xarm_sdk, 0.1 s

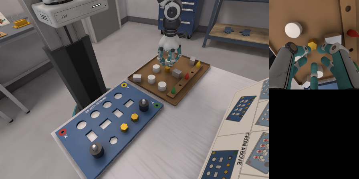R 561 232 80, 0 -1 -100, 28 -96 1, 36, tips 0 -26 146, 25 -8 146, 15 21 147, -15 21 147, -25 -8 147. Camera 874 -326 513, -51 48 -71, 74 67 -8
arm.set_servo_cartesian([561.2, 232.0, 80.1, 179.6, -0.2, 16.3])
arm.set_gripper_position(191)
arm.move_thumb(0.0, -25.5, 146.2)
arm.move_index(24.5, -7.8, 146.2)
arm.move_middle(14.9, 20.9, 146.7)
arm.move_ring(-15.3, 21.2, 146.6)
arm.move_little(-24.5, -8.1, 146.5)

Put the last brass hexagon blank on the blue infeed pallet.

arm.set_servo_cartesian([559.3, 241.9, 62.6, 179.6, -0.1, 16.0])
arm.set_gripper_position(189)
arm.move_thumb(0.0, -25.6, 146.3)
arm.move_index(24.0, -7.2, 146.4)
arm.move_middle(14.8, 20.6, 146.4)
arm.move_ring(-15.3, 21.0, 146.3)
arm.move_little(-24.0, -7.4, 146.7)
